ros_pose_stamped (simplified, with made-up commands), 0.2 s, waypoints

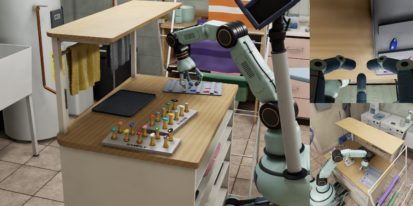R 396 -265 902, -36 2 -93, -50 -85 18, 23, tips 0 -20 133, 17 10 133, -17 10 132. Base. Camera -60 1735 1600, 29 -89 -36, -95 -31 0
pose: {position: {x: 0.3955, y: -0.2655, z: 0.9016}, orientation: {x: 0.944, y: -0.274, z: -0.178, w: 0.043}}
gripper: {position: 0.0233}
thumb: {thumb_x: 0.0000, thumb_y: -0.0198, thumb_z: 0.1327}
index: {index_x: 0.0167, index_y: 0.0100, index_z: 0.1326}
middle: {middle_x: -0.0169, middle_y: 0.0101, middle_z: 0.1324}
base: {forward: 0.0000, left: 0.0000, turn_left: 0.000}

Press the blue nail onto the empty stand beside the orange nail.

pose: {position: {x: 0.3954, y: -0.3043, z: 0.8938}, orientation: {x: 0.945, y: -0.262, z: -0.192, w: 0.052}}
gripper: {position: 0.0234}
thumb: {thumb_x: 0.0000, thumb_y: -0.0194, thumb_z: 0.1329}
index: {index_x: 0.0165, index_y: 0.0097, index_z: 0.1327}
middle: {middle_x: -0.0167, middle_y: 0.0099, middle_z: 0.1321}
